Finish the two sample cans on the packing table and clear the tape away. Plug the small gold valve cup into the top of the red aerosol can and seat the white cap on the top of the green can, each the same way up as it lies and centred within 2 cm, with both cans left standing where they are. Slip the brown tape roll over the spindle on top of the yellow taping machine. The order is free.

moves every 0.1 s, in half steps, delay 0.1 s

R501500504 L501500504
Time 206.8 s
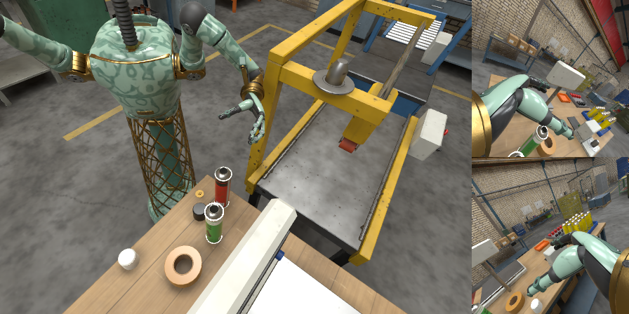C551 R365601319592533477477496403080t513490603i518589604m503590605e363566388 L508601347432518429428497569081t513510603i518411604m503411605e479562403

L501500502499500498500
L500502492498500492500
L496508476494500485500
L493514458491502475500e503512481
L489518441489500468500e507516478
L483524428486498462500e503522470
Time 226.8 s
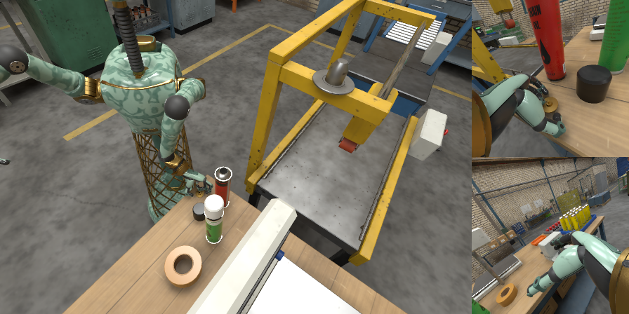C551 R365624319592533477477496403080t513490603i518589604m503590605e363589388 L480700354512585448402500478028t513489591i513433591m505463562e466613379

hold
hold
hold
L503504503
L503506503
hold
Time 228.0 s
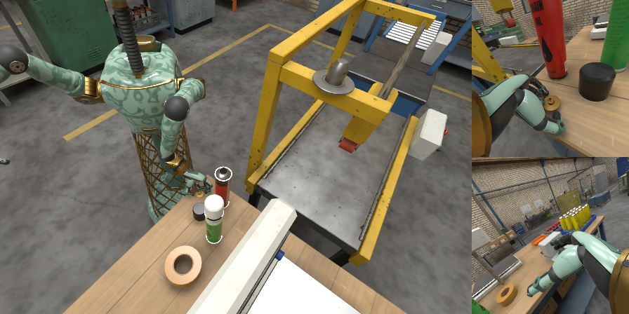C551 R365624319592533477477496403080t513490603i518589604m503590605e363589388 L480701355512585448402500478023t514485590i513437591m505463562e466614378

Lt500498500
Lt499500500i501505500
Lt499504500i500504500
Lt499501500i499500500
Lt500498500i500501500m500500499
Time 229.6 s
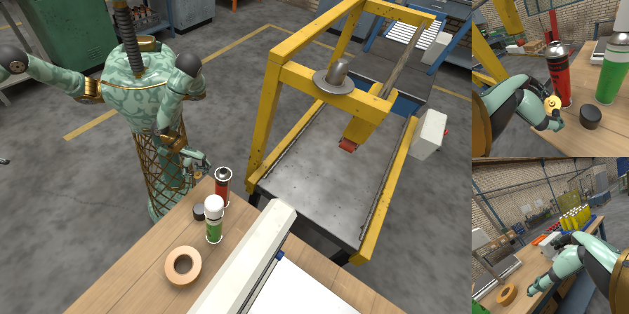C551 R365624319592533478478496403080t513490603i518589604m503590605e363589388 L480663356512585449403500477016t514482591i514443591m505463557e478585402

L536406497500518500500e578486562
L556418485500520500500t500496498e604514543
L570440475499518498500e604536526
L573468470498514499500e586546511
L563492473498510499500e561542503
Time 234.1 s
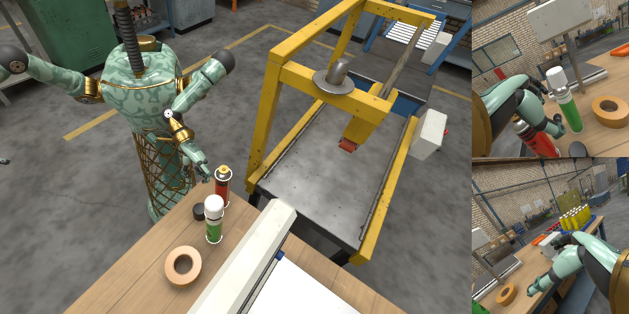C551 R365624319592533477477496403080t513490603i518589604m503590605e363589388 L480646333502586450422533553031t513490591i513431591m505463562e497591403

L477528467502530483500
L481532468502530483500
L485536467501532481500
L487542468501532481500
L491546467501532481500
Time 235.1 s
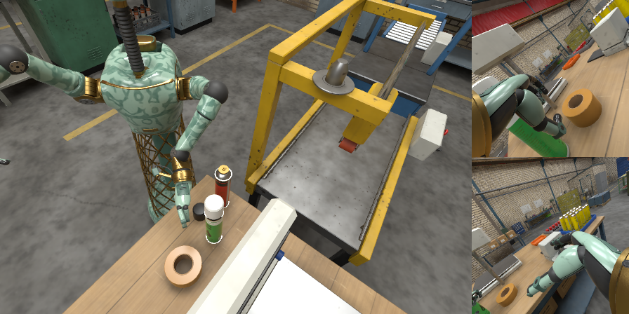C551 R365624319592533477477496403080t513490603i518589604m503590605e363589388 L473671312505587450479549584031t513490591i513431591m505463562e493607386

L497542474501518489500
L499532482500512492500
L500516492499506496500
L500504500
hold
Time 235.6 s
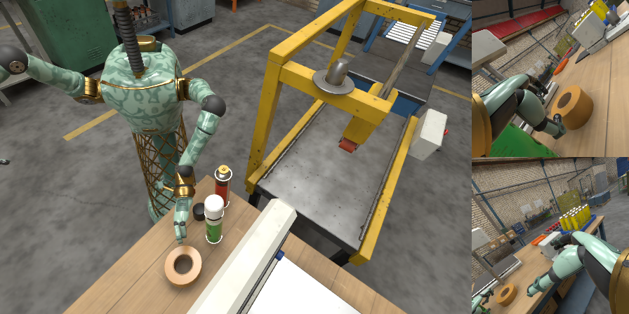C551 R365624319592533477477496403080t513490603i518589604m503590605e363589388 L472678307505587450491550586031t513490591i513431591m505463562e492613382

L503498503500500500500
hold
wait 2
Lt500501503i500498505m500500504
Lt501506509i501491511m499496519
L501500504t501513512i502484512m498476537
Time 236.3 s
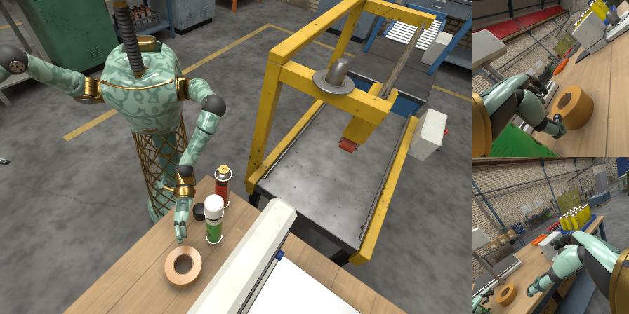C551 R365624319592533477477496403080t513490603i518589604m503590605e363589388 L472678307505587451491550586032t513491593i513429594m505464565e492613382

Lt499517509i503486508m499456537
Lt500514503i504490502m499456522
Lt500507500i503497500m500471506
Lt500503499i502499500m500484500
hold
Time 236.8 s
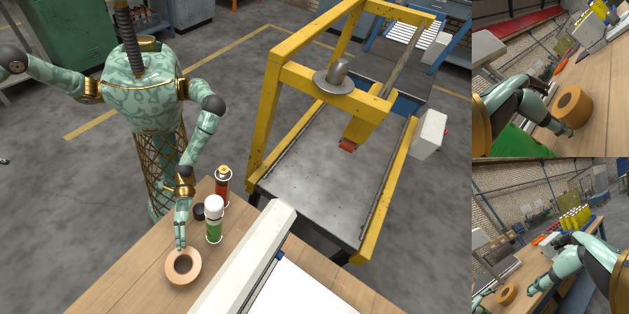C551 R365624319592533477477496403080t513490603i518589604m503590605e363589388 L472678307505587450491550586081t513510603i517412605m504416605e492613382

hold
hold
hold
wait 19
L501510498t500497501i500502500m500502500
L502522493t500484502i500510501m500510500
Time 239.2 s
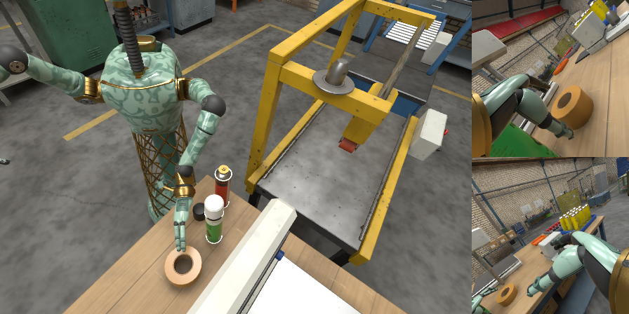C551 R365624319592533477477496403080t513490603i518589604m503590605e363589388 L472679307505587450491550586081t513510603i518412605m504411605e492614382

L504528491t500483502i500514501m500512500
L504528491t500486500i500513500m500512500
L504528491t500497500i500504500m500511500
L504526491t500497500i500504500m500505500e497538488
L502522493t500498500i500501500m500499500
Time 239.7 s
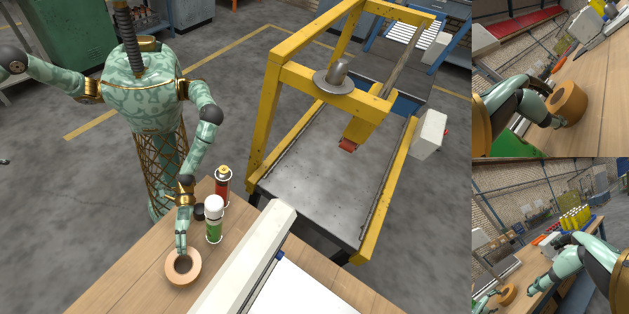C551 R365624319592533477477496403080t513490603i518589604m503590605e363589388 L472686304505587451491550586055t513494605i518426605m504427605e491620380

L503520495t500493500i500504500m500499500
L503518495t500499500i500502500m500502500
L503516497t500498500i500503500
L501512498t500502500i501500500m500503500
L502510499i500499500
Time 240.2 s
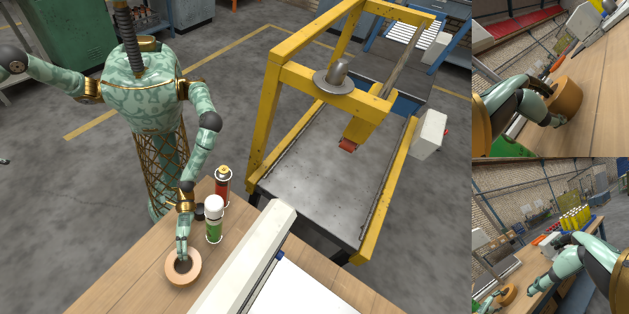C551 R365624319592533477477496403080t513490603i518589604m503590605e363589388 L473691301505587451491550586048t513490605i518430605m504429605e490627378

Li500499500
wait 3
Lt500497500i500504500m500504500
Lt500496500i500505500m500505500
Lt500496500i500505500m500505500
Lt500496500i500505500m500505500
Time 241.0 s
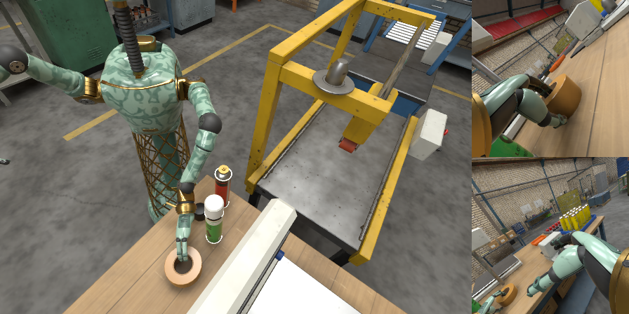C551 R365624319592533477477496403080t513490603i518589604m503590605e363589388 L473692301505587450491550586043t513489605i518433605m504433605e490627378

Lt500496500i500505500m500505500
Lt500496500i500505500m500505500
Lt500495500i500505500m500505500
Lt500495500i500505500m500505500
Lt499495500i500505500m500501500
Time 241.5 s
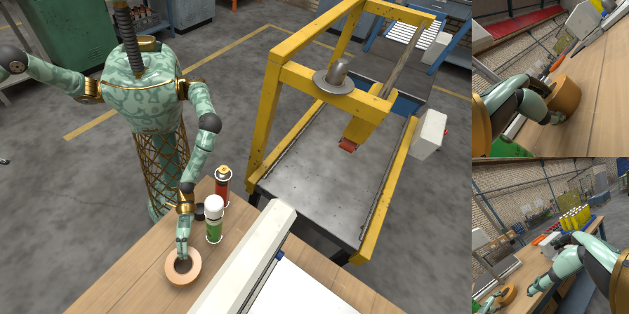C551 R365624319592533477477496403080t513490603i518589604m503590605e363589388 L473692301505587450491550586030t513483605i518440605m504440606e490627378

Lt499495500i500506500
Lt500500499i500503500
Lt500495499i500503499m500503499
Lt501491498i500505498m500504499
Lt501489498i500505498m500504499
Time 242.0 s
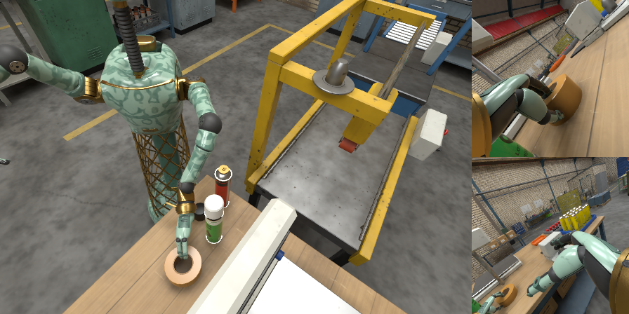C551 R365624319592533477477496403080t513490603i518589604m503590605e363589388 L473692301505587451491550586025t513480605i518444605m504442605e490627378

L501496502
L497476505498494501500i500505499
L490452511498486501500
L479430524499478498500
L470416535499472498500
L467412546498468499500
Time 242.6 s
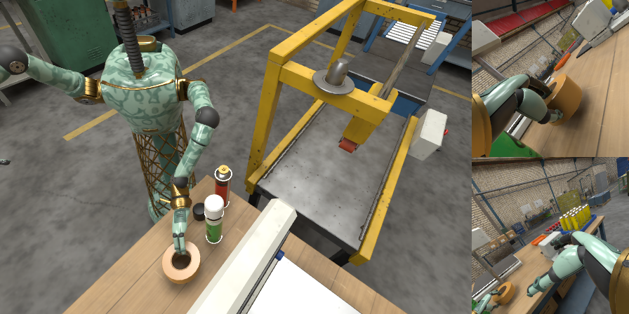C551 R365624319592533478477496403080t513490603i518589604m503590605e363589388 L470680304512587451480550584024t513480605i518444605m504442605e484615379

L467412554498466499500
L470416560499464498500e460448521
L476418564499462498500
L482422567499462498500
L491424567499462498500
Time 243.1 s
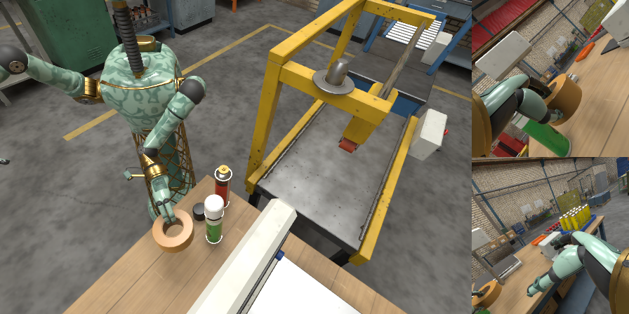C551 R365624319592533478477496403080t513490603i518589604m503590605e363589388 L462657319529586457455552573024t513480605i518444605m504442605e474599387

L499426566499462498500
L507428566498462499500
L517432566498462499500
L527434563499462498500
L538438558499462498500
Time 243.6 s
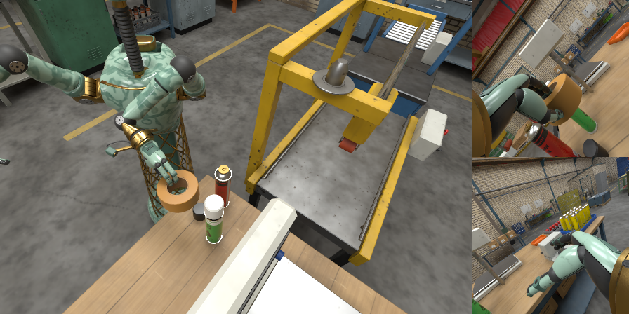C551 R365624319592533478477496403080t513490603i518589604m503590605e363589388 L465638337543585469433553552024t513480605i518444605m504442605e471589396

L545442554499462498500e496476532
L554446550498462499500e500478531
L562450546498462499500e507484525
L568456540499462498500e505486526
L574458536499462498500e508490521
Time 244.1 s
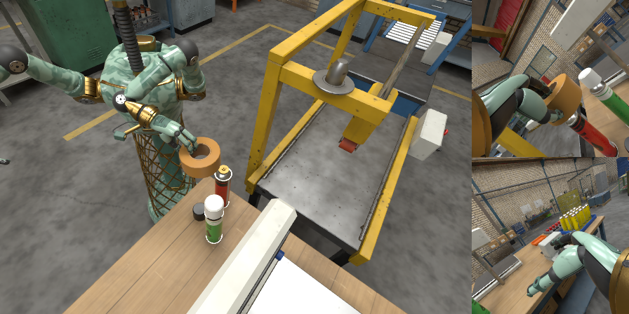C551 R365624319592533478478496403080t513490603i518589604m503590605e363589388 L479623350552584485420554526024t513480605i518444605m504442605e473583405

L577460533498464499500e508494514
L582462530498464499500e507496511
L590464526499462498500e504500501
L595466523499462496500e506504492
L598468520499464496500e507506486
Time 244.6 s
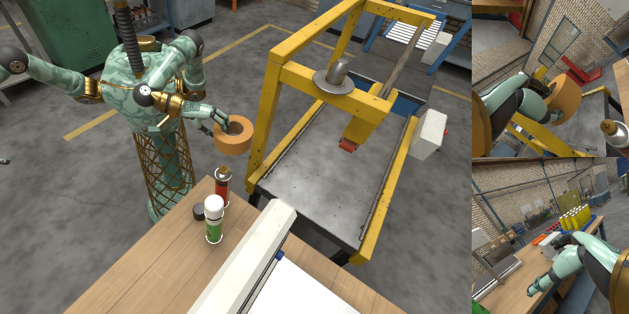C551 R365624319592533477477496403080t513490603i518589604m503590605e363589388 L501613358554584504416554497024t513480605i518444605m504442605e476581409

L600470517499466496500e507510478
L597472516499470496500e511516470
L588472514499476496500
L574474514499482496500
L555476514499486498500
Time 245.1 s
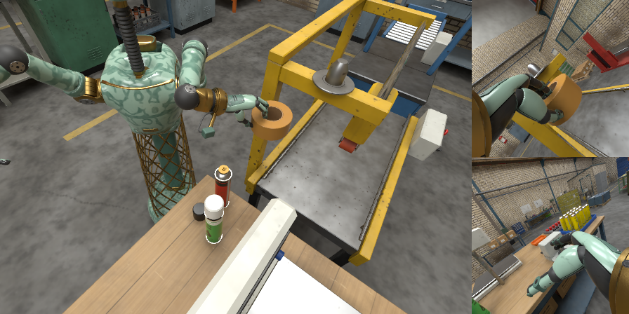C551 R365624319592533477477496403080t513490603i518589604m503590605e363589388 L524606361552584518420555474024t513480605i518444605m504442605e479584405

L530484511499492498500
L510494506
hold
Lt502491498i499505499m500504499
L499502504501500498500
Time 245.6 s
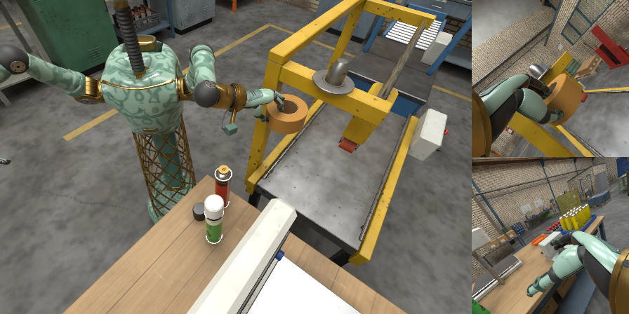C551 R365623319592533477477496403080t513490603i518589604m503590605e363589388 L532603363551583521423555469024t513480605i518444605m504442605e482586403

hold
R501496504 L501498504
R501488504e500492494 L501488504e498494492
R501476504e500478494 L499476504e498478492
R501464504e498466494 L499464504e500466492
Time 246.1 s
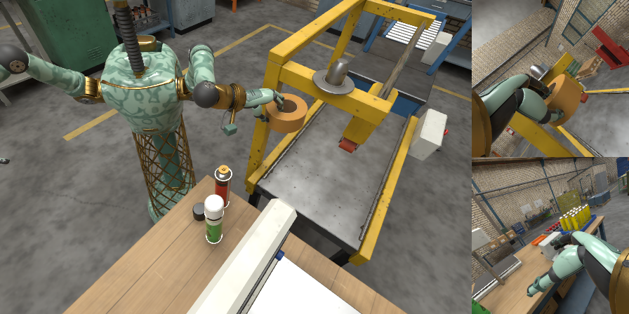C551 R365622319592533477477496403080t513490603i518589604m503590605e363586388 L532601363552583521423556469024t514480605i517444605m504443605e482583403

R501454504e501460496 L499454504e499464490
R501444504e503458497 L501444504e499464488
R501448502e501460496 L501450504e499464490
R501454502e500462494 L501456504t499491498m500502499e500464492
R501458504e500462494 L501458504e500464492
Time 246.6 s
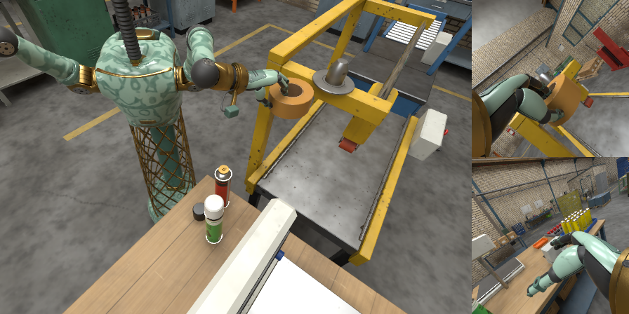C551 R365610319592533478477496403080t513490603i518589604m503590605e363576388 L532589363552583521423556469024t514480605i517444605m504443605e482574402

R501458504e500462494 L499460504e500464492
R501458504e500462494 L499460504e500464492
R501460504e498464494 L501460504e500464492
R501458504e498462494 L501458504e500464492
R501458504e500462494 L499458504e500464492
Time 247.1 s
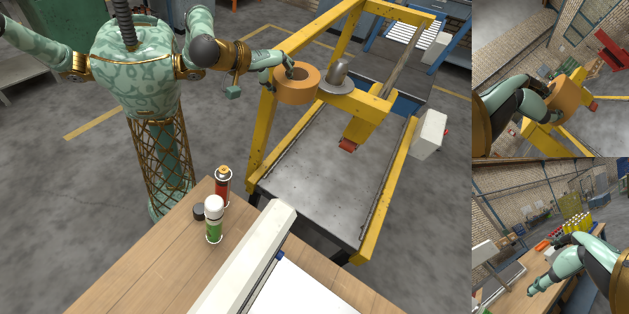C551 R365597319592533478477496403080t513490603i518589604m503590605e363562388 L532576362552583521423556469024t513480604i517444605m504442605e482560402

R501460504e500464494 L500460506e500464492
R501460504e500464494 L502462506e500466492
R501460504e500464494 L501462504e500466492
R501468504e497466490 L499468504e502464491
R501480502e497476490 L499482504e502472493
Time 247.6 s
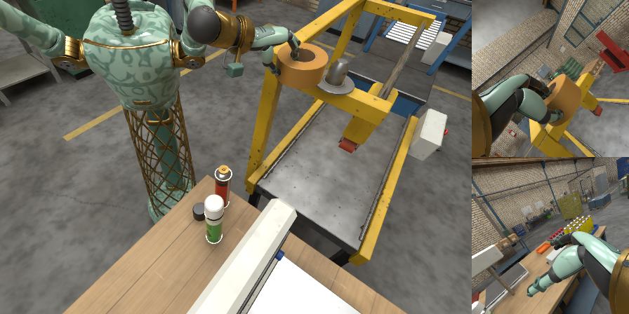C551 R365586319592533477477496403080t513490603i518589604m503590605e363551388 L532565363552583521423556469024t513480604i517444605m504442605e482548403

Le500492492
R501500504
L501498504
R501498504
hold
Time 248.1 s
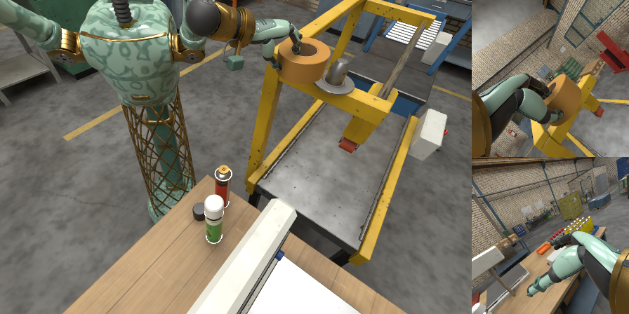C551 R365585319592533477477496403080t513490603i518589604m503590605e363550388 L532564362552583521423556469024t513480604i517444605m504442605e482547403

L506500509
L524500519
L541500531
L555500537
L562502538
